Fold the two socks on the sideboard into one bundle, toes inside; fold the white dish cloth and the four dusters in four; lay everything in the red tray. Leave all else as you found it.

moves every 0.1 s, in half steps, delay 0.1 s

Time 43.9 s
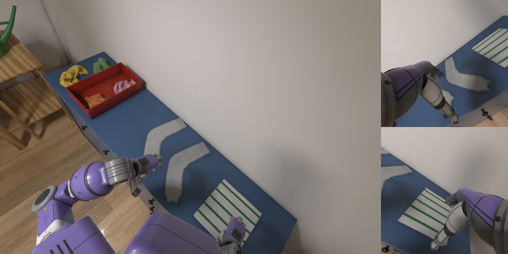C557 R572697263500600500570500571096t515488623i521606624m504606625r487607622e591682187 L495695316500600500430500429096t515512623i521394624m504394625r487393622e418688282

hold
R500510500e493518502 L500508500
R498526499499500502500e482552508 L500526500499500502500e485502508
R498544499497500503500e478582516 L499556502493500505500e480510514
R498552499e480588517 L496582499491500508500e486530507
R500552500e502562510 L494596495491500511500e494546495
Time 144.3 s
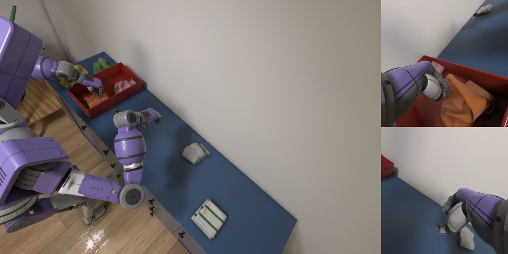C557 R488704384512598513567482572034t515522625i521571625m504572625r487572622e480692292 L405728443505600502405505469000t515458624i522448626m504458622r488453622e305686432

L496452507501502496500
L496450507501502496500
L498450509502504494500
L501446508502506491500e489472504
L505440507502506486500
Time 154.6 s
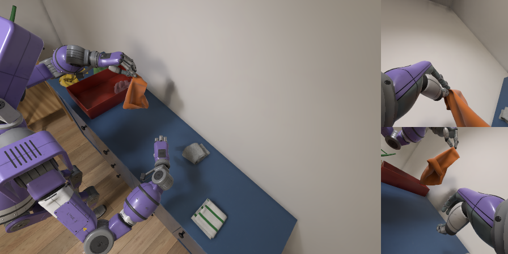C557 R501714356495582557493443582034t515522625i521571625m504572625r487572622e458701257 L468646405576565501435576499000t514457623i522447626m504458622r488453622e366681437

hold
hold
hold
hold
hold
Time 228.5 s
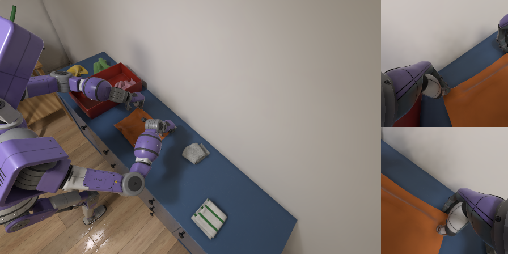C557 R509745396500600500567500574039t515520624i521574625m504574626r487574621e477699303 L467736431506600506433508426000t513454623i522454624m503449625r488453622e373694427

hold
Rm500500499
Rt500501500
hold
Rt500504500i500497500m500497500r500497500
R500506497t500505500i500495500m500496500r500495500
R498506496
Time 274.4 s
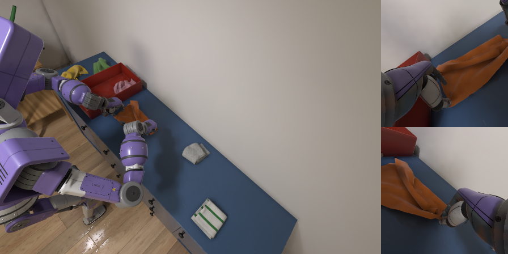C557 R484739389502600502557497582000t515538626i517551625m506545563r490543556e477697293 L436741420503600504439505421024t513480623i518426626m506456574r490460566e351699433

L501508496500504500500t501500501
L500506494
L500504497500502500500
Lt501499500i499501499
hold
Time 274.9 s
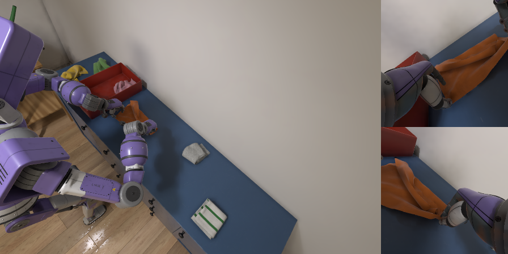C557 R484739389502600502557497582000t515538626i517551625m506545563r490543556e477697293 L436742419503600504438505422025t514481624i516426626m506456574r490460566e351699432

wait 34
L500504500
L500510503
L502512501
L502512501
L500512500
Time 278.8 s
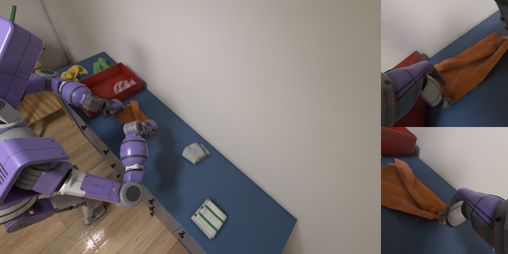C557 R484739389502600502557497582000t515538626i517551625m506545563r490543556e477697293 L436744420503600504438505422023t514480624i515427625m506456574r490460566e351700432

L500510500499500502500
L500506500
hold
Lt501500501
hold
hold
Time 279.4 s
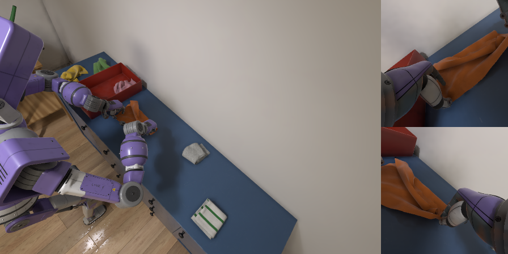C557 R484739389502600502557497582000t515538626i517551625m506545563r490543556e477697293 L436745419502600503437504422023t514479624i515427625m506456574r490460566e351700432

Lt501499500i500501500
Lt501495500i500504500
hold
Lt501495500i500504500
Lt501495500i500504500
Li499504500
Lt500496500i499504500
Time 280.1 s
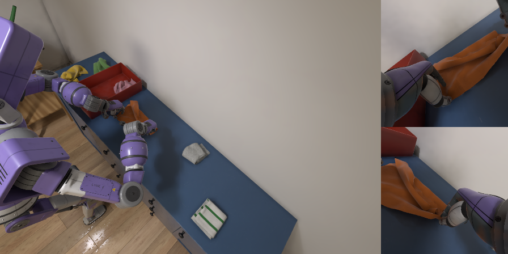C557 R484739389502600502557497582000t515538626i517551625m506545563r490543556e477697293 L436745419502600503437504422016t515475624i515431625m506456574r490460566e351700432

Lt500496500i500504500
Lt500495500i501505500
Li500505500
Lt500496500i500505500
Lt500496500i500505500
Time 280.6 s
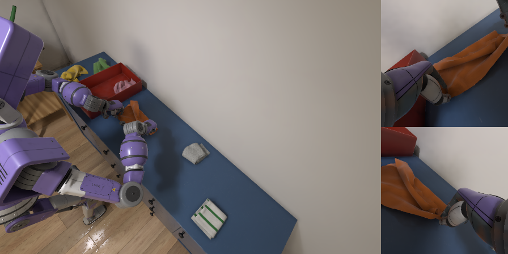C557 R484739389502600502557497582000t515538626i517551625m506545563r490543556e477697293 L436745419502600503437504422007t515469624i516438625m506456574r490460566e351700432

Lt500496500i501505500
Lt500496500i500505500
Lt500495500i500505500
Li500506500
Lt500495500i501506499
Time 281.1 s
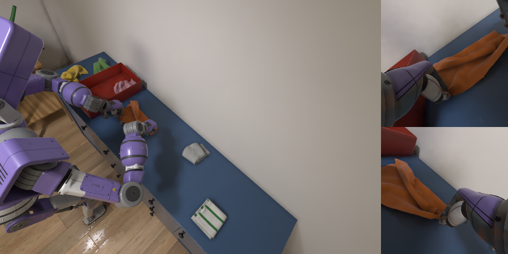C557 R484739389502600502557497582000t515538626i517551625m506545563r490543556e477697293 L436745419503600503437504422000t515463624i516445626m506456574r490460566e351700432

Lt500495500i501506499
Lt500494500i501506498
Lt501495498
Lt501490497i502510497m500500498r500500498
Lt501485495i502513495m500500497r500500497
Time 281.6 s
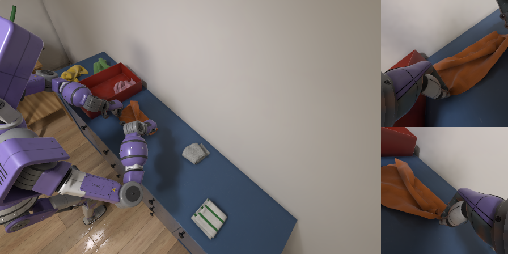C557 R484739389502600502557497582000t515538626i517551625m506545563r490543556e477697293 L437745419503600503438504422000t515462625i517449625m506456574r490460566e351700432

Lm500500497
Lm500500497r500500497
Lm500500497r500500497
Lm500500497
Lm500500497r500500497
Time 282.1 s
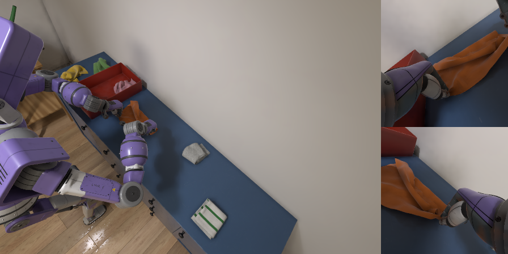C557 R484739389502600502557497582000t515538626i517551625m506545563r490543556e477697293 L436745419503600503437504422000t514461625i516448626m506456569r490460561e351700432

Lm500500497
Lm500500497r500499497
Lm500500497
Lm500500497r500499498
Lm500499498r500499498
Lm500499498r500499499
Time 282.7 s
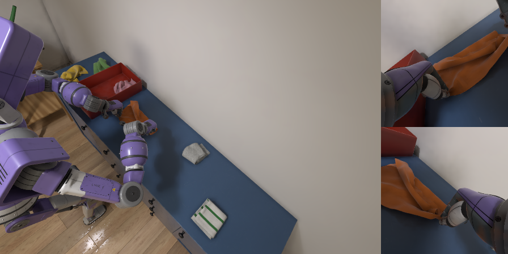C557 R484739389502600502557497582000t515538626i517551625m506545563r490543556e477697293 L436745419503600503437504422000t514461625i516448626m506456564r490458557e351700432

Lr500498499
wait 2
L499500502
L500494503
L502486504
L503482503
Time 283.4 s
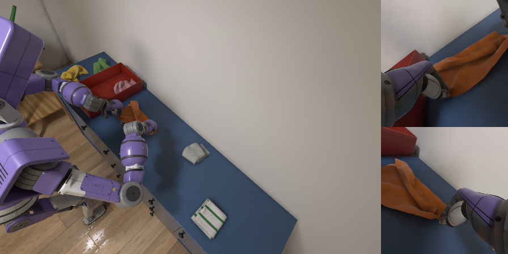C557 R484739389502600502557497582000t515538626i517551625m506545563r490543556e477697293 L437744420502600503438504422000t514461625i516448626m506455562r490456556e351700432

L503482503501500498500
L503480503
L503480503
L503484503
L502490501
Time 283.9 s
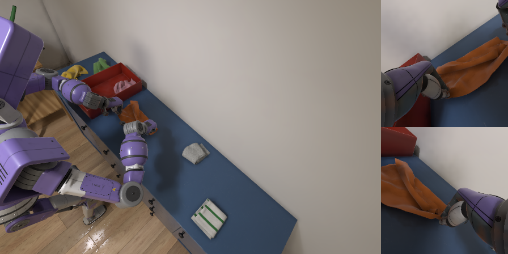C557 R484739389502600502557497582000t515538626i517551625m506545563r490543556e477697293 L437739421503600504438505422000t514461625i516448626m506455562r490456556e352698433

hold
hold
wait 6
R504478501505500497500 L507478504505502497500e505486507
R510456501511500494500 L513456506509504492500e509478511
R511446499512498492500 L516446506511504491500
